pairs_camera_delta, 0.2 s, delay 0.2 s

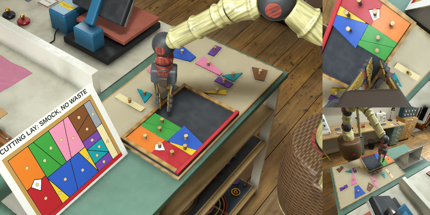R 11 -15 1836, 1 72 70, -100 -6 7, 25. Base. Camera 1354, -1 -72 -69

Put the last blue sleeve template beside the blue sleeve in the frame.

position x=+19 y=-75 z=+76 rotation rx=+0.0 ry=+0.1 rz=-0.1 | base forward=+0 left=+0 turn_left=+0.0
